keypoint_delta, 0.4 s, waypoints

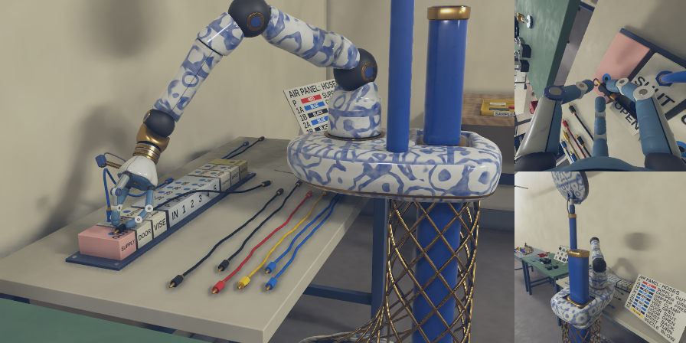R -311 447 1215, -28 71 -64, 29 70 65, 24, tips 0 -20 147, 17 10 146, -17 10 147. Base. Camera 530, -1 27 96, 100 3 0

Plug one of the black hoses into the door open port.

R498514503507502499502496493t500500500i500500500m500500500 B500500500
